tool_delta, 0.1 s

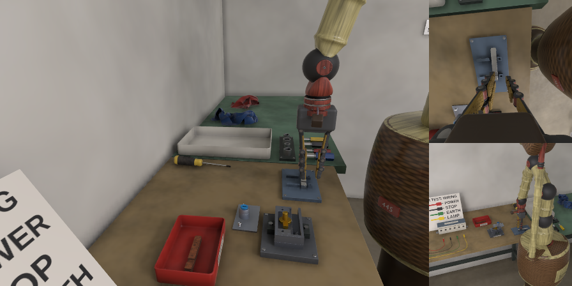R 251 347 660, 1 100 0, 96 -1 -27, 26. Camera 412, -2 36 93, 100 4 0

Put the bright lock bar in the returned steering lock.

R530494501500500500500
